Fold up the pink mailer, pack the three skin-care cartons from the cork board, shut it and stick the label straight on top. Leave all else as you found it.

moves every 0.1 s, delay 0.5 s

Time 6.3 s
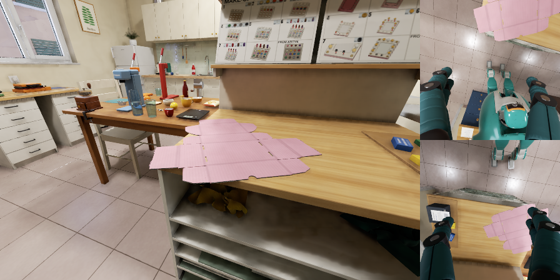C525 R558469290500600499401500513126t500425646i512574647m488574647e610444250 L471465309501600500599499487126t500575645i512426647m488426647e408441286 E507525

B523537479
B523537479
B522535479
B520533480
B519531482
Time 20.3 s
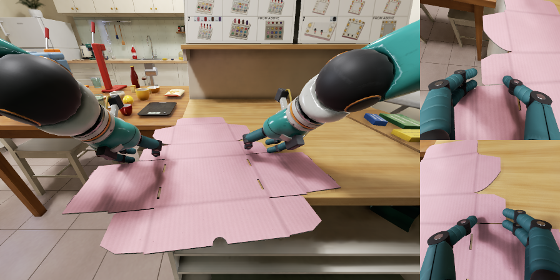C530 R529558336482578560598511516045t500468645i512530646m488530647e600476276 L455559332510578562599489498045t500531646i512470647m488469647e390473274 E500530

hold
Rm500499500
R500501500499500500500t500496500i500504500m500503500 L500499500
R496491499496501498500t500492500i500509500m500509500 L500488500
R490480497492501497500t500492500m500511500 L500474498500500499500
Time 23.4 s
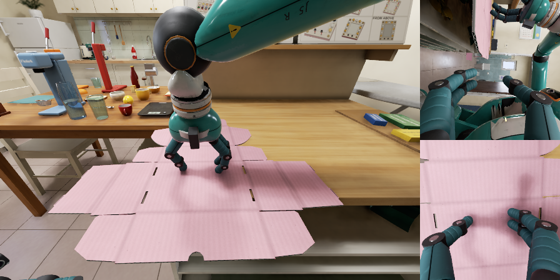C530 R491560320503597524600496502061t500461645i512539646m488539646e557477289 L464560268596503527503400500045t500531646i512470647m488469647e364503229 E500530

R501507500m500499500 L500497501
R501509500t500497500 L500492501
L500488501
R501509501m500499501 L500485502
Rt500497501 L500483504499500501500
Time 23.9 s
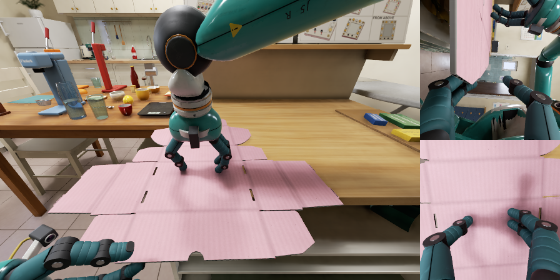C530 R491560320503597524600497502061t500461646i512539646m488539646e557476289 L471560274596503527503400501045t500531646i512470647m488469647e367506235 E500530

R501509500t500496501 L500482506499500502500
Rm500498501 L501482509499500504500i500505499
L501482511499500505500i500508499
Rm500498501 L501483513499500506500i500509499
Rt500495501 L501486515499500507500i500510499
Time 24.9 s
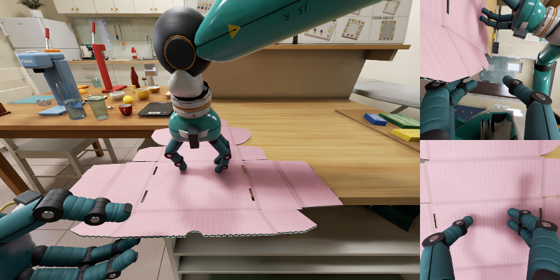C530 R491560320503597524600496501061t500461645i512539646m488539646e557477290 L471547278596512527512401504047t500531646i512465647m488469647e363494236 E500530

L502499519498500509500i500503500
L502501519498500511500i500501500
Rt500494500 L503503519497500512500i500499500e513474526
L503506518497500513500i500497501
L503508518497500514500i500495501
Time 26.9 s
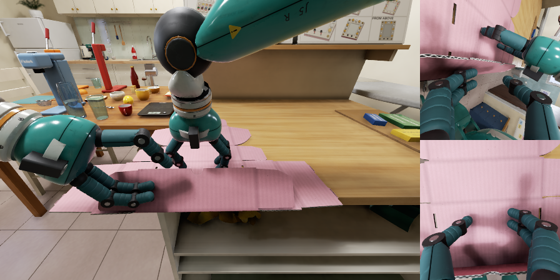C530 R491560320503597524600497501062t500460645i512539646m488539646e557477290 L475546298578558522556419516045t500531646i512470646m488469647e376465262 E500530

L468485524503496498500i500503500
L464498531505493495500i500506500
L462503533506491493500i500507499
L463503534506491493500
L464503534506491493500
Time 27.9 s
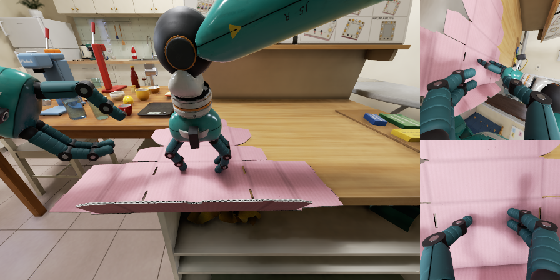C530 R491560320503597524600496501062t500460645i512539646m488539647e557477290 L453533313579549536547413515046t500531646i512468647m488469647e372452252 E500530

L498520546506493490500
Rm500501501 L499520546507493490500
L499521546507493490500
L499523544506494491500
L499528537504495493500
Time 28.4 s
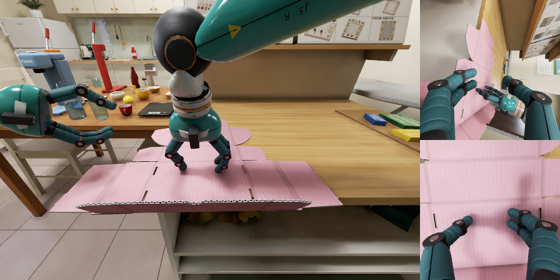C530 R491560320503597524600496501062t500460645i512539646m488539647e557477289 L440537335579531553531405510045t500531646i512469646m488469647e372466256 E500530

L501531529503496495500
Rm500501500 L511535514
L524536502
L536525503
L542510509
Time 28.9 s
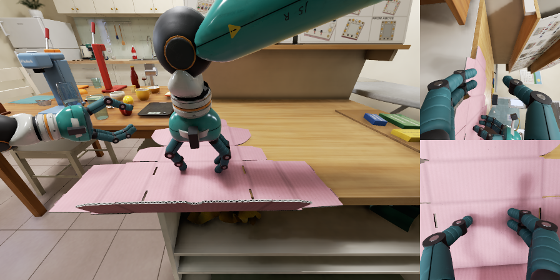C530 R491560320503597524600496501062t500460645i512539646m488539647e557477289 L439545357576512564514401501045t500531646i512469646m488469647e385489269 E500530

L537502510
L526500508
Rm500501501 L514488507501501501500
L505474505503503503500
L501466500507507507500
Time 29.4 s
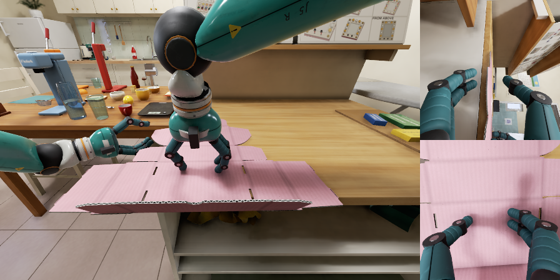C530 R491560320503597524600497501062t500460645i512539646m488539646e557477290 L447562366574505567508400498045t500531646i512469646m488469647e402508273 E500530

L502463494512511511500
L503462488516514512500
L503462483518515512500i500501500
L502464478519516511500m500502500
L502467474519516511500
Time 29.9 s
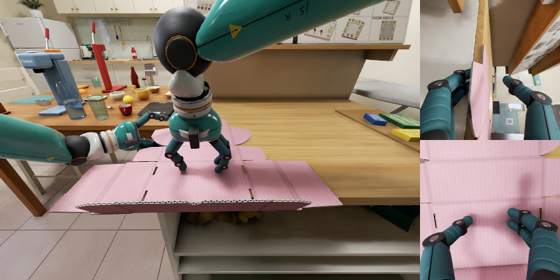C530 R491560320503597524600497501062t500460645i512539646m488539646e557477289 L459557370575505566510401496045t500531646i512469646m488469647e406505276 E500530

L502472470519516509500m500504500
Rm500501501 L501475467519516508500m500505499
L500480464520516507500
L500483463520515507500m500506499
L500488466516511506500m500506499
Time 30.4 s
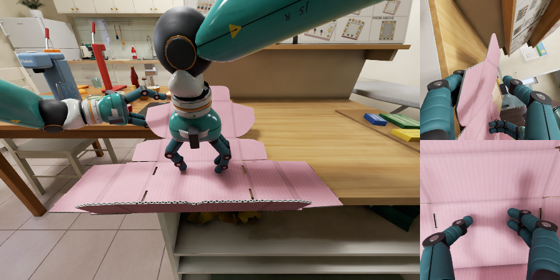C530 R491560320503597524600497501062t500460645i512539646m488539646e557477289 L461536361588506548526411463047t500531646i512469646m488467647e396487277 E500530

Rt500494500 L500493474511507504500
L500502503498499499500m500505499
L499511534485491495500
Rt500495501 L499520550476485491500
L499524551474482490500
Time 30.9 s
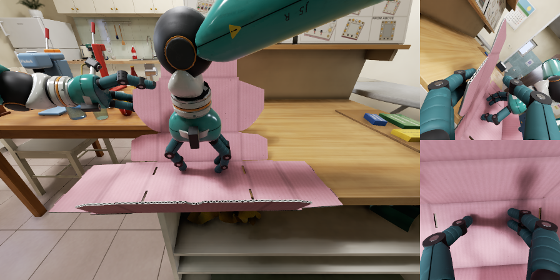C530 R491560320503597524600497501062t500460645i512539646m488539646e557477289 L462524343597507525523436427046t500531646i512469646m488468647e386475272 E500530

L499517533482487493500
L499507514m500501500
L499501504
hold
Lm500500499
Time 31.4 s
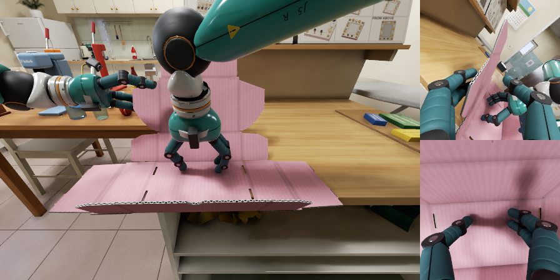C530 R491560320503597524600496501062t500460645i512539646m488539646e557477289 L462526348595506530525429435044t500532646i512469646m488471646e389478274 E500530

Rt500495501 Lm500499500
L500502502
hold
L500502502
hold
hold
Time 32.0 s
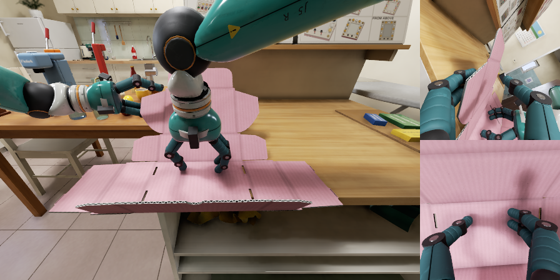C530 R491560320503597524600496501062t500460645i512539646m488539647e557477289 L462530357592506539527418450044t500532646i512469646m488471646e393482276 E500530

hold
R502498500499491499500 L499514517491493496500
R504486500497482499500 L499526530484488492500m500499500
R514479500497476500500t500499500 L503520522488491493500
R527479499498473501500t500503499m500499499 L505506508
R537490496498471501500 L505501500499499500500
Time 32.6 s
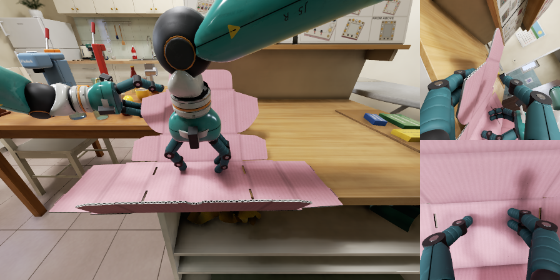C530 R491560320503597524600496501062t500460645i512539646m488539647e557477289 L462530357592506540527418450045t500532646i512469646m488470646e393483276 E500530

R541498496498471501500 L506503499m500501500
R542502497498471501500t500502500
R542502498499471502500t500501500
R541502496500471503500 L500501500
R542502496501471503500
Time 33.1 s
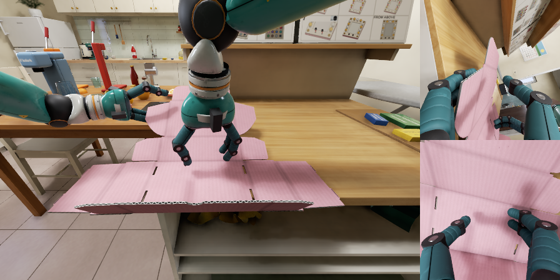C530 R497552319496598521594497533066t500457646i512539646m488540647e568471288 L462537366587505549525409466045t500532646i512469646m488469646e399489278 E500530

R542502497502471503500
R542502497503471503500
R541503497504471504500
R539505497504472504500
R527511498504477503500
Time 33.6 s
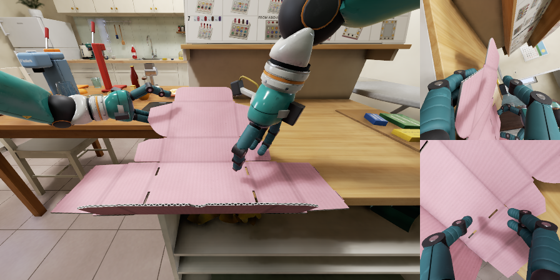C530 R519552317482597514563500577062t500460645i512539646m488539646e593469280 L464537366587506549525409467045t500532646i512469646m488470646e400489278 E500530

R513515499503483503500 L500499499501500501500
R504516499e500507500 L500490492506504503500
R501513500500497500500 L501478483512509506500
R499512500 L501472475516513508500
R500512499 L501474469518514508500
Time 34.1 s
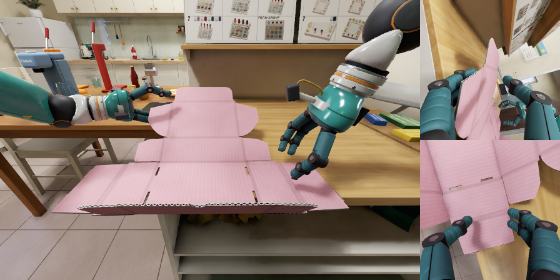C530 R541553316469595508516497599062t500460645i512539646m488539646e612470267 L464537366587506549525409467045t500532646i512469646m488470646e400489278 E500530

R501509499 L501477463520515508500
R501509499t500500501 L501480459521516508500
L501483457519514507500
L502488455516511506500m500501500
Rm500500501 L502493454514508506500e478480481
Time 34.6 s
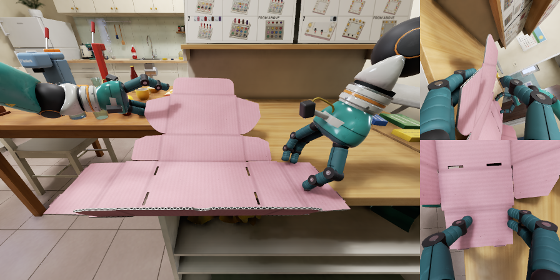C530 R544559316466594506501494600062t500460645i512539646m488539646e613473265 L464529359591506540527418450045t500532646i512469646m488469647e395482277 E500530

L502498454512506507500e479482479
L502503455511505507500m500502500e480488478
Rt500500502 L501508457511505506500m500503500e483493479
L501515458511505506500e486498482
L501518460511505506500e487501484
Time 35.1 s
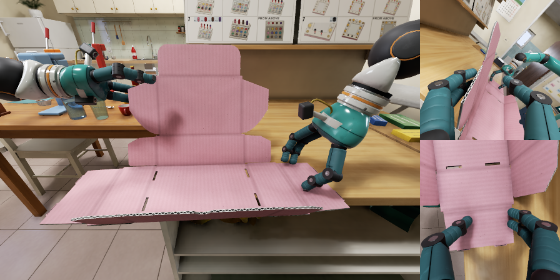C530 R544560316466594505500495600062t500460645i512539646m488539646e613474266 L465520339597508521522443421045t500532646i512469646m488468647e384471269 E500530

Rm500501500 L501523463511505506500m500503499e490505488
L501527466511505506500
L501529471509504505500e497509497
L500530477505503503500e500510501
Rt500499500 L501521486502502502500
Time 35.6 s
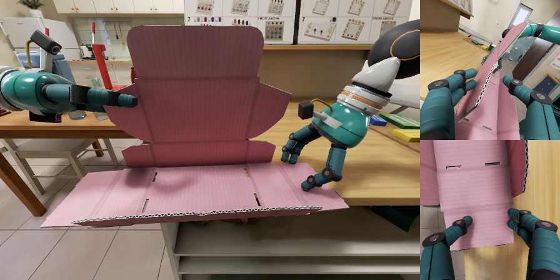C530 R544559316466594505500495600062t500460645i512539646m488539647e613474266 L466522314598516515519465408045t500532646i512469646m488468647e374465258 E500530

L500505498
L500485516495498499500
L499466533490496496500m500501501
L500460545487495493500m500500501
Rt500499501 L500466550485494492500m500500501
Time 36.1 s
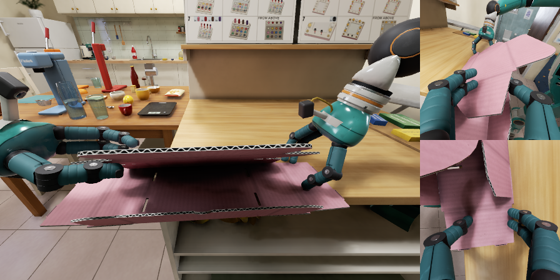C530 R544559316466594504500496600062t500461646i512539646m488539647e613474266 L466537294597523511514486402044t500532646i512469646m488471646e370470255 E500530

L500475552485494492500
L499483553486495492500
Rt500499501 L498492554486495492500m500500499
R501506499 L498499554486494492500
R500491499501501499500 L499506552485492493500
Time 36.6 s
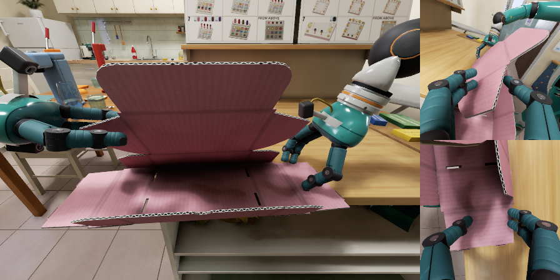C530 R544559316466594505500495600062t500460645i512539646m488539646e613474266 L466529302597521512517479404045t500532646i512469646m488470647e372465257 E500530

R497472499501505499500 L498510547484491494500
R483455499499516498500 L486507527489493496500
R470454495496527495500t500501499 L472503506
R456461494496533494500m500499500e472472521 L460503494500498501500e488497490
R448471495496535495500e461477528 L456505491502500502500
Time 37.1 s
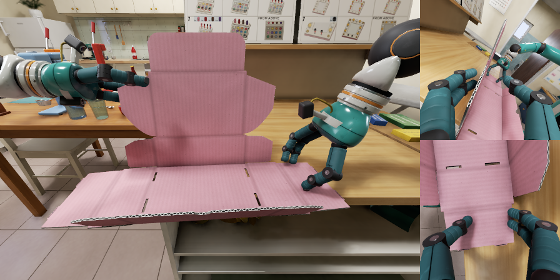C530 R544559316466594504500495600062t500460646i512539646m488539647e613474266 L465519333598509517520448417045t500532646i512469646m488470647e383468269 E500530

R442483497497536496500e450485532 L464513483507503508500
R439494499498537497500e440493534 L476526474511506515500
R437498500500534497500e434496530 L488530469514508519500
R438503499501530498500e432501525 L495536466515509519500
R451520500501520499500e445512516 L498535466515511518500
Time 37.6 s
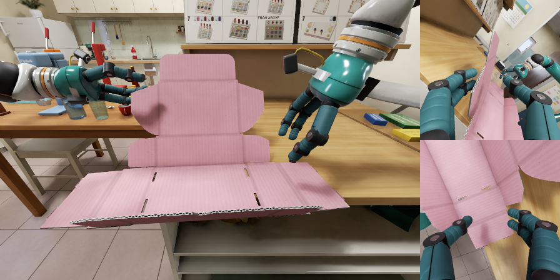C530 R535541314473596510528498596063t500460646i512539646m488540647e608461270 L457521345597507524523435428045t500532646i512469646m488470646e386472272 E500530

R468542501 L499536465514512518500
R485546502 L500535468513514518500
R495539501 L501538469512515517500e504495504
R499528501 L502532478510513513500e508497508
R500522501 L503526486507510510500
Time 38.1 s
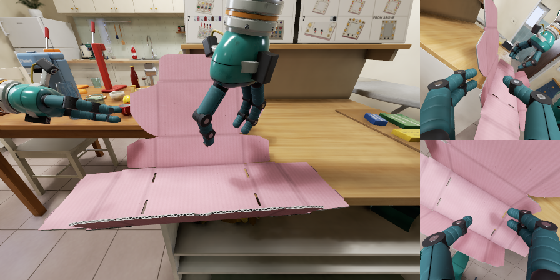C530 R501535314491598519582496557062t500460645i512539646m488539647e576457286 L443534331594527519529459414045t500532646i512469646m488470646e379468265 E500530

R500519500 L502516494504506506500
R501518499 L501507498
R501512500
L500501500500500500500
Rt500499501
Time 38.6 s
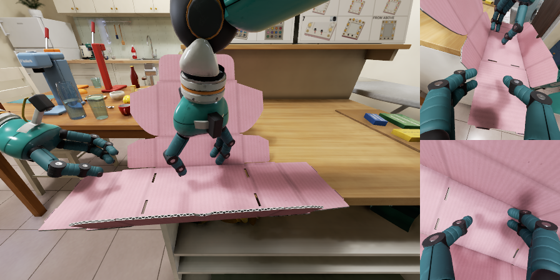C530 R492554314493598520586496551062t500460645i512539646m488539647e564470289 L443552315586550508517486402045t500532646i512469646m488470646e379466265 E500530

hold
Rt500498501
hold
Rt500498501
L500499500
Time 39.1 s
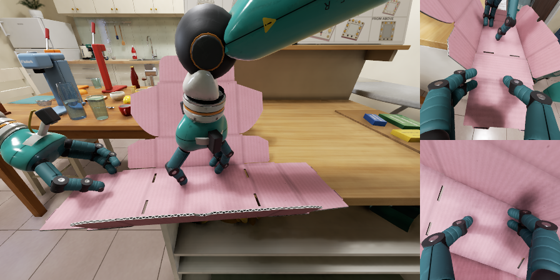C530 R491560315492598520586497551061t500461645i512539646m488539646e563473289 L443558313583556504510493401045t500532646i512469646m488470646e380467266 E500530

Rt500497501
L500499501
Rt500497502
Rm500500501
Lt500502500i500498501m500497501
Rt500496501 Lt500517502i500483502m500482502
Lt500543498i500460499m500460499
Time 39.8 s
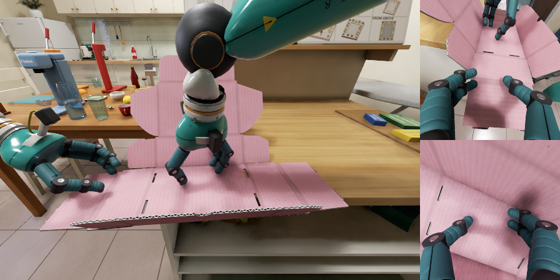C530 R491560314492598520586497551061t500461645i512539646m488539646e563473289 L443558312583556504510493401045t500532646i512469646m488470646e380467266 E500530

Lt500560486i500442489m500442489
Lt500553480i500448484m500450485
Lt500533481i500465483m500466484
Rt500496500 Li500481487m500481487
Rt500495500
Lt500503496
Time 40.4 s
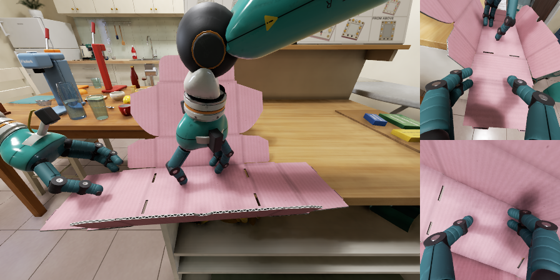C530 R491560314491598520586498551061t500461646i512539646m488539647e564473289 L443558313583556504510493401061t500540647i512461648m488461648e380467266 E500530

Rm500501500 Lt500502497
L503500498
L510500493500498500500t500501499
L515500489500497500500e499493499
L517501487500497500500e500493500
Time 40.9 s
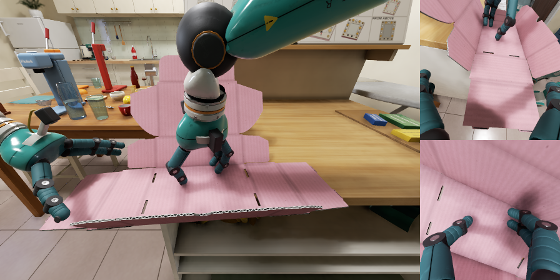C530 R492560315491598520586497551061t500460645i512539646m488538647e564473289 L443558313583556504510493401126t500600628i512399630m488400630e380467266 E500530

Rt500495501m500502500 L518501489500497500500
L518500495
L519500500t500493507i500508505m500508505
Rm500501501 L518500502t500488511i500513509m500513509
Rt500493502m500500501 L514500502t500497503i500503502m500513508
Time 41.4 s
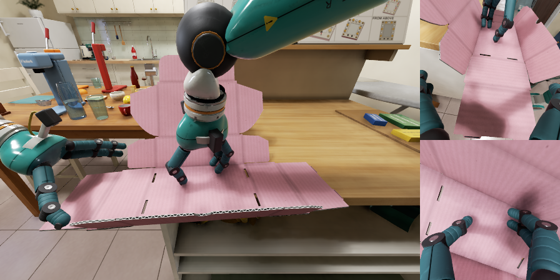C530 R492560315491598520586497551062t500460645i512539646m488538646e564473289 L447558310583556507513493401126t500602626i512398629m488400630e380466265 E500530

L507499501t500504496i500496497m500511507
Rt500493502 L503499501m500510506
Rt500492501 L501498502m500512508
L501498502m500511506
Rt500491500 L500498501m500512505
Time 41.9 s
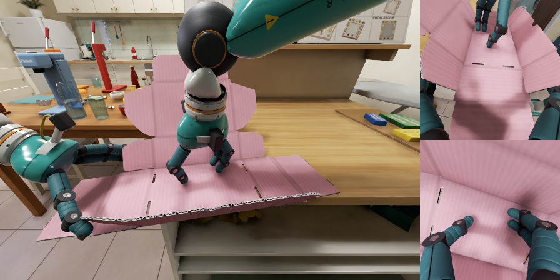C530 R492560315491598520586497551061t500462645i512539646m488540646e564473289 L455558307583556508514493401126t500600628i512401631m488403632e381465267 E500530

L500498500m500513502
L500498500m500511501
Rt500491501 Lm500512500
L499499500t500497502i500502502m500500501
Rm500501500 L499498500t500489508i500509507m500507503
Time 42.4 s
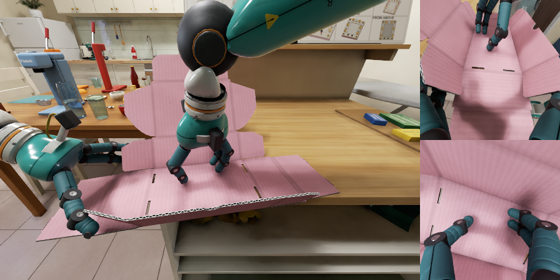C530 R492559315491598520586497551061t500461646i512539646m488539647e564473289 L457557307583556509515493401126t500602626i512401631m488422645e381465267 E500530

Lt500481512i500516510m500515504
Rt500491501 L500499501t500479512i500518510m500521503
L500499501t500481510i500517508m500521501
L500499500t500483509i500517506m500520499
L500499500t500486507i500514505m500516498
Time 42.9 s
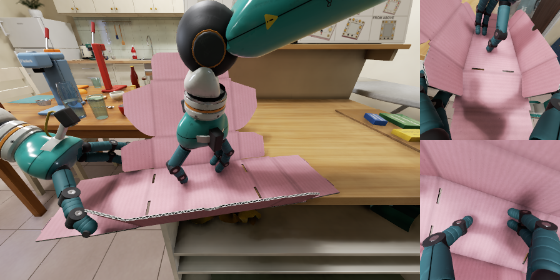C530 R492560315492598520586497551061t500461645i512539646m488539647e564473289 L458556307583556509515493401126t500602626i512401631m488437647e381464267 E500530

L500499501t500481508i500518506m500517496
L500498501t500478508i500519507m500517496
Lt500472506i500526504m500523494
L500499501t500475502i500522502m500519496
L500499500t500484498i500518499m500511497
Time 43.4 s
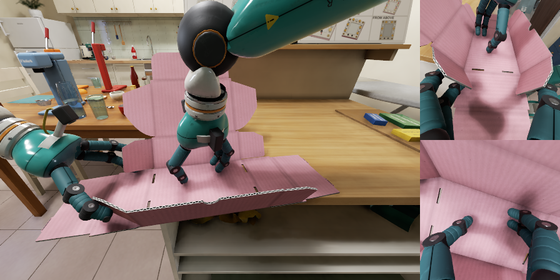C530 R492560315491598520586497551061t500461645i512539646m488539647e564473289 L457555307583556508515493401123t500579640i512423643m488454650e381463266 E500530

L502499500500500499500t500492497i500511498m500503501
L503500500500501498500t500493497i500508497m500487503
L504500500501501497500t500488497i500510497
L504500501t500486496i500512497
L504500501500501498500t500490497i500509498m500493500
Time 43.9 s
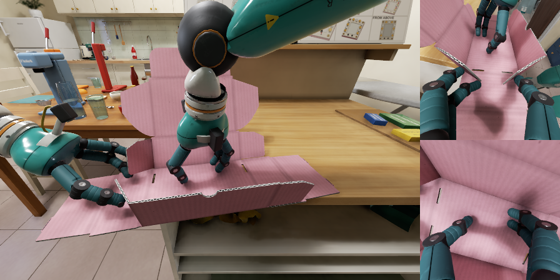C530 R492560315491598520586497551061t500461645i512539646m488539647e564473289 L457554307582556509515493401067t500550650i512450650m488480644e381463266 E500530

L505500500500501497500t500498499i500502499m500493500
Rt500491500 L504500500501501497500t500505501i500497501m500492501
L503501500501501498500t500508502i500495501m500492501
L503501501501501498500t500508501i500495501m500494501
L505500501i500496500m500495500
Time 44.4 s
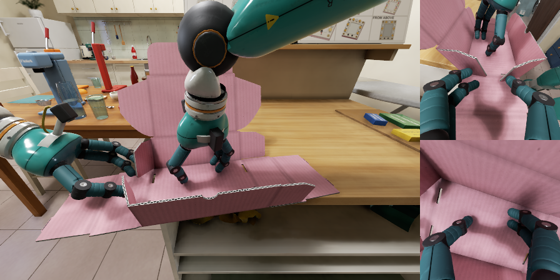C530 R492560315491598520586497551061t500461645i512539646m488539647e564473289 L458554307584553509514493401050t500535645i512463647m488472646e380464266 E500530

Rt500492501 L508500501500500499500t500504500i500496500
L510499501t500503500m500497500
Rm500502500 L510499501t500503500i500498500
L508499501
Rt500493501 L500498501i500499500
